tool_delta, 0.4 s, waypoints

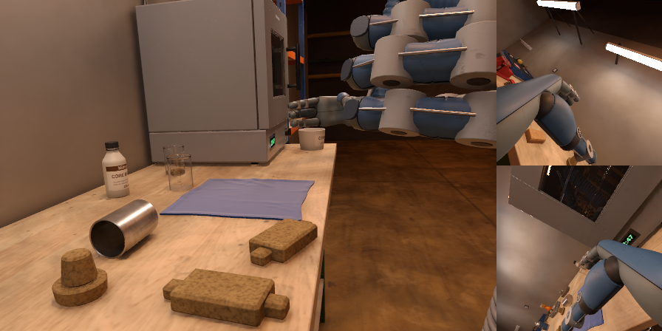R 227 64 1173, -44 -5 -90, -90 8 43, 154, tips 26 -17 196, 37 167 199, 7 168 200, -22 168 194. L 138 6 324, -82 -3 57, 53 36 77, 143, tips 27 10 198, 37 -158 200, 7 -160 200, -22 -160 194. Camera 272, -1 20 98, 100 5 0

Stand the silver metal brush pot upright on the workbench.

R501501500500500500500 L491501589479488512479t500491500i500507500m500508500r500514500
